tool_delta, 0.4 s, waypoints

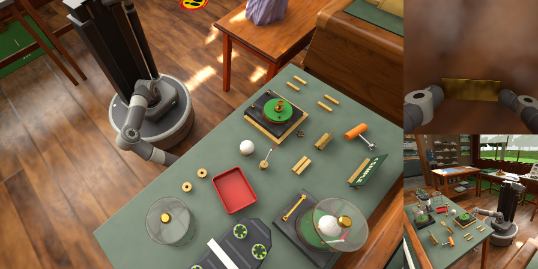R -148 1475 426, 0 100 -1, 21 1 98, 66, tips 0 -45 176, 30 125 157, 0 44 178, -30 125 157. Base. Camera 1501, -7 88 48, 100 8 0

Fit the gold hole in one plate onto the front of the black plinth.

R500500505500500500501t500500500i500500500m500500499 B500500500
